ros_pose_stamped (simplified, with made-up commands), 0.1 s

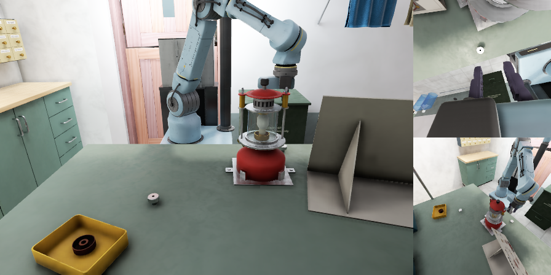R 373 359 173, 1 1 -100, -14 -99 -1, 35. Base. Camera 1184 180 405, -92 -7 -39, -6 100 -3
pose: {position: {x: 0.3730, y: 0.3589, z: 0.1734}, orientation: {x: -0.998, y: 0.070, z: -0.004, w: 0.003}}
gripper: {position: 0.0349}
base: {forward: 0.0000, left: 0.0000, turn_left: 0.000}

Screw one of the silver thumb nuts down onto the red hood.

pose: {position: {x: 0.3597, y: 0.3779, z: 0.1206}, orientation: {x: -0.996, y: 0.087, z: -0.004, w: 0.003}}
base: {forward: 0.0000, left: 0.0001, turn_left: 0.000}
